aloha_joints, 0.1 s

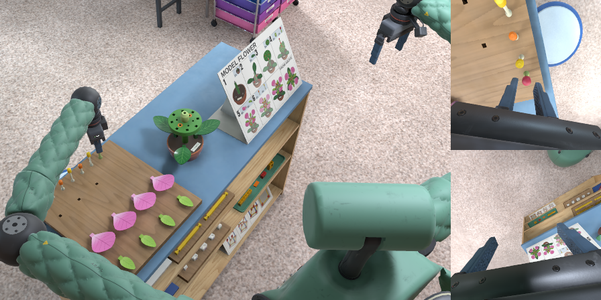R joints 38 102 -12 112 -70 109 -160, 493 -650 429, 0 0 -100, 0 100 0, 110. L joints 90 30 -96 76 92 -83 -55, 939 143 88, 0 0 -100, 98 -19 0, 30. Torso joints 616. Camera -77 450 1293, 48 -42 -77, -60 -80 5
[1.576, 0.518, -1.682, 1.323, 1.599, -1.457, -0.962, 0.27, 0.659, 1.786, -0.217, 1.952, -1.229, 1.911, -2.793, 1.00, 0.616]

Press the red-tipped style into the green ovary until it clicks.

[1.575, 0.517, -1.682, 1.323, 1.598, -1.457, -0.962, 0.27, 0.659, 1.785, -0.216, 1.952, -1.229, 1.911, -2.793, 1.00, 0.616]
